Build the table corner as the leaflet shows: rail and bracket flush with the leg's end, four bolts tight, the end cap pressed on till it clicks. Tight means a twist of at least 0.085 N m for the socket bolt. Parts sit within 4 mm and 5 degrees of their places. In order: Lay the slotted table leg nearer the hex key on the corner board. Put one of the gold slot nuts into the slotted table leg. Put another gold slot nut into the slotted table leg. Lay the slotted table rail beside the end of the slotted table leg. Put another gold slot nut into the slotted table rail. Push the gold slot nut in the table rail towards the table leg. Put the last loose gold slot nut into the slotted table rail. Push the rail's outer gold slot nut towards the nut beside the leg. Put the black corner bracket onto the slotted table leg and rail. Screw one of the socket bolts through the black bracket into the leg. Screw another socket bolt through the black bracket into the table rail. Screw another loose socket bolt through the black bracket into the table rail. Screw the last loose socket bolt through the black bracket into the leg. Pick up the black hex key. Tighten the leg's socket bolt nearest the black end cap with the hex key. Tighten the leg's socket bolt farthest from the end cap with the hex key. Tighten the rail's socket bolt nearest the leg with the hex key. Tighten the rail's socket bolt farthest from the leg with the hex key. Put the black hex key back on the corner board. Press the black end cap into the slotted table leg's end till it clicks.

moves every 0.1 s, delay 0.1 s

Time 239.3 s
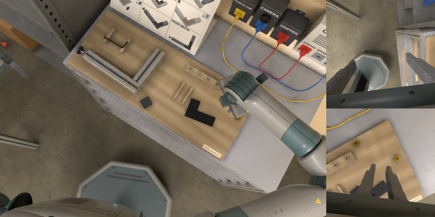C576 R566737306514599505531501405027e608669234 L379709313500600500556500583128e304674291

R537517480500509497500
R522521488500505498500
R511520494e502503493
R504512497e500500499
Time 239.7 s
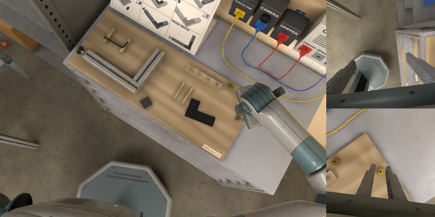C576 R576744301516599504524500403027e610673226 L379709314500600500556500583128e304674291

Re500500501
R499500499
hold
R499500499
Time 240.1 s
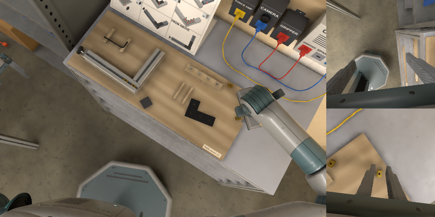C576 R577745301517599504524500403027e610673226 L379709313500600500556500583128e304673290

hold
R499502499
R499506499
R499511499
R499513499
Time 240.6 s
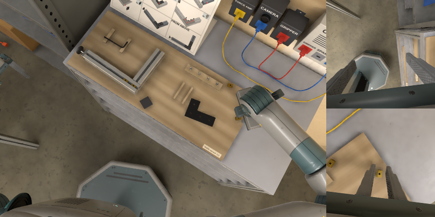C576 R576747301517599504524500403027e610673226 L379709313500600500556500583128e304673290

R500511500
R500506500
hold
hold
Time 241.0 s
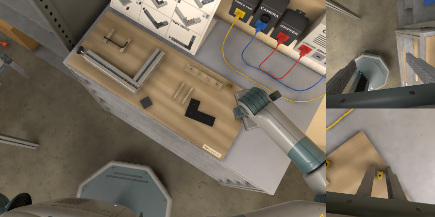C576 R576750301517599504524500403027e610674226 L379709314500600500556500583128e304673290

R499499499500500500473
hold
hold
hold
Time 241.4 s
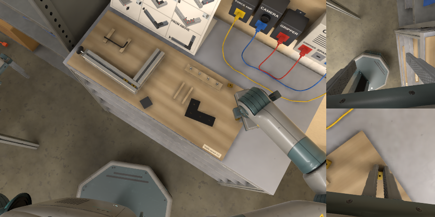C576 R576750301517599504524500403014e610674227 L379709314500600500556500583128e304673290

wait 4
R499499499
hold
hold
R499493499
R498485500
R493474505500498500500
R486468513500496501500
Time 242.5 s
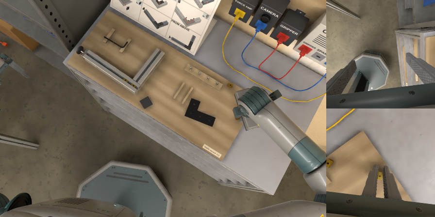C576 R576747301517599504524500403014e610673227 L379709313500600500556500583128e304673290

R474471524499493502500e490485533
R464480533499491503500
R457490540499489503500
R454495543499487503500
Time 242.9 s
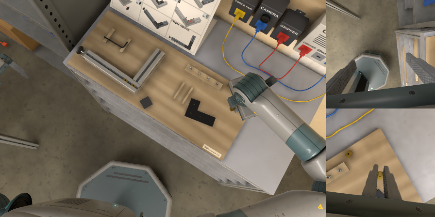C576 R565739311513599505533500406014e606669240 L379709314500600500556500583128e304673291

R452498544499487504500
R452499545499486504500
R451499545499487504500e468496555
R451499545499487503500e465496554
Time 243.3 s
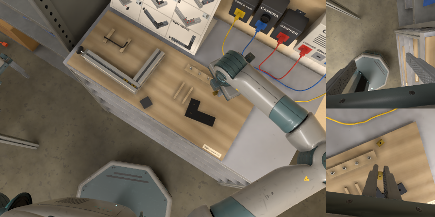C576 R549739327508600504548499412014e597668259 L379709314500600500556500583128e304673291

R451499545499487503500e463498552
R452499545499487503500e461499549
R452499545499487504500
R452499545499487504500
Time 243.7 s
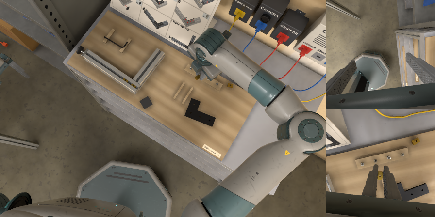C576 R533739343504600502561499421014e585667276 L378709314500600500556500583128e304673290

R452499545498486503500
R452499544498486503500
R453499544498487503500
R454499543499487503500
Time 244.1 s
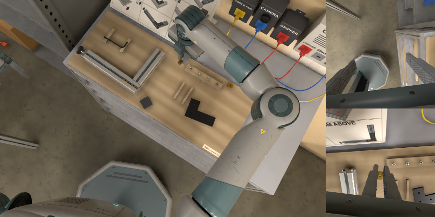C576 R517739359500600499573500431014e568668291 L378709314500600500556500583128e304673291

R459500538499489502500
R466502532499490501500
R478506521500494501500
R488509512
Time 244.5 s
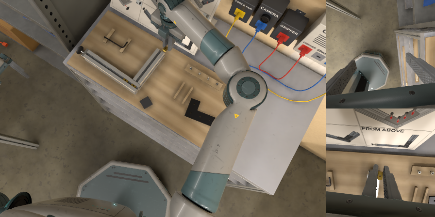C576 R504740371498600497581500441014e551670301 L378709314500600500556500583128e304673290

R496507504501499500500
R500504501
hold
hold
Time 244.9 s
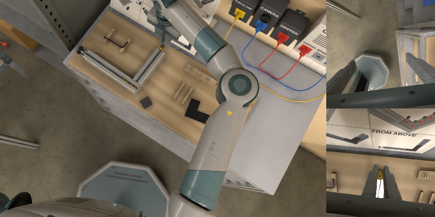C576 R503742373498600497581500442014e550671302 L378709314500600500556500583128e304673290

hold
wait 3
R502499498
hold
hold
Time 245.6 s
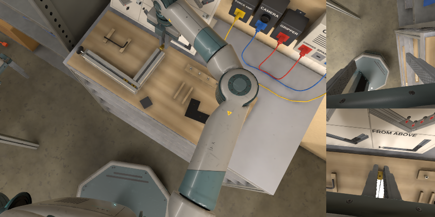C576 R503742373498600497581500442014e550671302 L378709314500600500556500583128e304673290

hold
hold
R501503498
R501507498500501501500
R501508497
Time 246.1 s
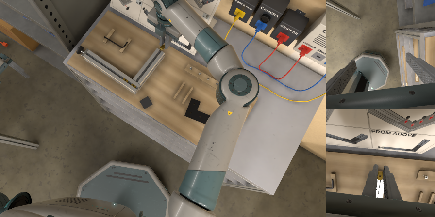C576 R503743372498600497581500441014e550672302 L378709314500600500556500583128e304673290

R500506497
R499503496
R499502497501500500500
R500501497502500499500
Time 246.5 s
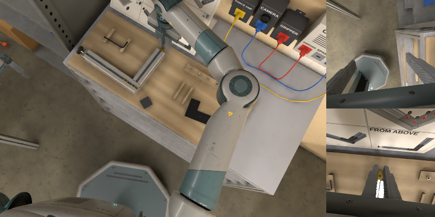C576 R503745372498600498581501441014e551673301 L378709314500600500556500583128e304673290

R500500498503500498500
R500499498507500496500
R500498497510500493500
R499497496511500492500
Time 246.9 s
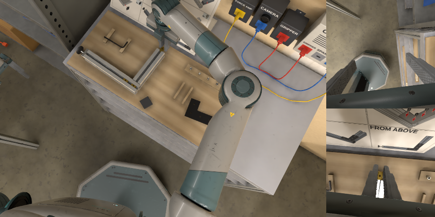C576 R503744372502600505581501441014e553671300 L378709314500600500556500583128e304673290

R498497495509500493500
R497498494507500495500
R498499495505500497500
R499499496
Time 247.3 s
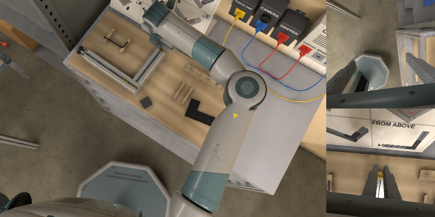C576 R502744370509599514581501441014e554669299 L378709314500600500556500583128e304673290

hold
hold
hold
R501499499500500500516
hold
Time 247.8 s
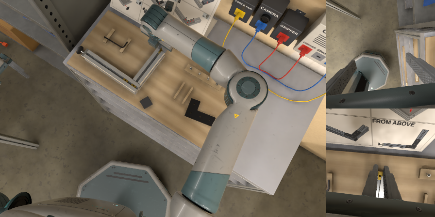C576 R501744370510598515581501441023e555669299 L378709314500600500556500583128e304673290

hold
hold
R501499499500500502500
R502499499500499505500e506500497
R503499500500499510500
